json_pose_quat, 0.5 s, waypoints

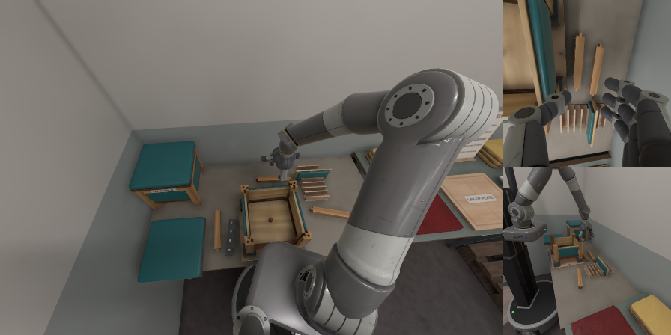R 532 208 234, 16 7 -99, 90 40 17, 55, tips 0 -40 176, 30 38 178, 0 38 178, -30 38 178. Base. Head 19 55. Camera 9 180 963, 55 18 -82, 32 -95 0
{"arm": {"position": [0.532, 0.208, 0.234], "rotation": [0.046, 0.544, 0.835, 0.072], "gripper": 0.055, "thumb": [0.000, -0.040, 0.176], "index": [0.030, 0.038, 0.178], "middle": [0.000, 0.038, 0.178], "ring": [-0.030, 0.038, 0.178]}, "base": [0.000, 0.000, 0.000], "head": [0.324, 0.953]}

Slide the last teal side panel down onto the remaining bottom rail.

{"arm": {"position": [0.645, 0.110, 0.181], "rotation": [0.049, 0.550, 0.830, 0.076]}}
